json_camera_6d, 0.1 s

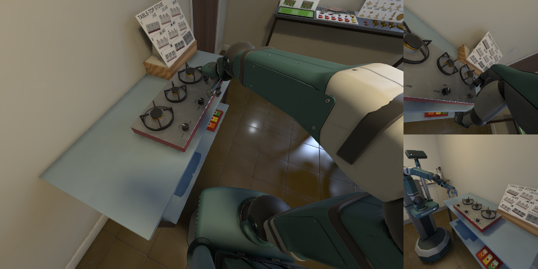R 40 -184 565, 12 33 94, -54 -77 34, 39, tips 15 9 124, 15 84 125, 7 43 74. Base. Camera 658, 0 -54 -84
{"arm": {"position": [0.040, -0.184, 0.565], "rotation": [-0.836, 0.542, -0.083, -0.535, -0.774, 0.338], "gripper": 0.039, "thumb": [0.015, 0.009, 0.124], "index": [0.015, 0.084, 0.125], "middle": [0.007, 0.043, 0.074]}, "base": [0.000, 0.000, 0.000]}

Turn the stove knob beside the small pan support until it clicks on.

{"arm": {"position": [0.043, -0.182, 0.549], "rotation": [-0.820, 0.567, -0.076, -0.558, -0.762, 0.329], "gripper": 0.039, "thumb": [0.015, 0.009, 0.124], "index": [0.015, 0.084, 0.125], "middle": [0.007, 0.043, 0.074]}, "base": [0.000, 0.000, 0.000]}
